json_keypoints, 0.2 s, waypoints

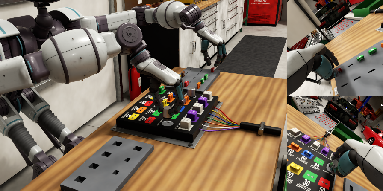R 844 -120 92, 2 0 -100, 99 11 2, 21, tips 21 37 153, 34 78 155, 9 78 154. L 765 477 67, 4 1 -100, -99 -10 -5, 15, tips 21 -40 153, 34 -76 154, 9 -76 154. Base. Camera 1289 -915 525, -51 76 -39, 84 54 -4
{"right": {"points": [840.8, -119.6, 211.9, 823.5, -121.8, 91.5, 863.8, -117.6, 92.4], "thumb": [21.5, 37.0, 152.8], "index": [34.2, 78.0, 154.6], "middle": [8.9, 78.0, 154.2]}, "left": {"points": [759.8, 475.9, 186.9, 747.7, 474.8, 66.2, 782.6, 478.4, 67.8], "thumb": [21.0, -40.3, 153.1], "index": [33.8, -75.7, 154.2], "middle": [9.0, -75.9, 154.2]}, "base": [0.0, 0.0, 0.000]}

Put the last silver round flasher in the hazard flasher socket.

{"right": {"points": [840.9, -119.6, 208.9, 830.9, -121.1, 88.7, 856.4, -118.4, 89.3], "thumb": [23.5, 57.0, 146.8], "index": [32.2, 67.0, 150.5], "middle": [8.9, 69.0, 150.3]}, "left": {"points": [760.0, 475.5, 187.0, 748.1, 474.4, 66.3, 782.8, 478.0, 67.9], "thumb": [21.1, -40.1, 153.2], "index": [33.8, -75.8, 154.2], "middle": [9.0, -75.8, 154.3]}, "base": [0.0, 0.1, 0.000]}
